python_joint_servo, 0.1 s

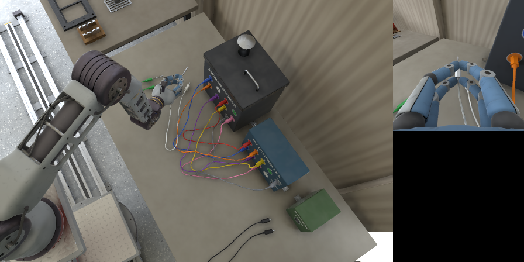R joints -27 75 102 -5 -67 90, 750 340 102, 79 50 -35, 53 -85 1, 0, tips 19 -4 148, 18 7 148, -18 8 148, -18 -9 147. Torso joints 615. Base. Camera 538 -224 1175, 15 29 -95, 88 -47 0
arm.servo_j([-0.467, 1.316, 1.779, -0.094, -1.168, 1.570])
arm.gripper.move(0.000)
arm.move_thumb(0.019, -0.004, 0.148)
arm.move_index(0.018, 0.007, 0.148)
arm.move_middle(-0.018, 0.008, 0.148)
arm.move_ring(-0.018, -0.009, 0.147)
torso.move(0.615)
base.move(0.000, 0.000, 0.000)

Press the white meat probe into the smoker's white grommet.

arm.servo_j([-0.535, 1.209, 1.882, 0.126, -1.165, 1.559])
arm.move_thumb(0.019, 0.008, 0.142)
arm.move_index(0.018, -0.011, 0.139)
arm.move_middle(-0.018, -0.008, 0.140)
arm.move_ring(-0.018, 0.007, 0.140)
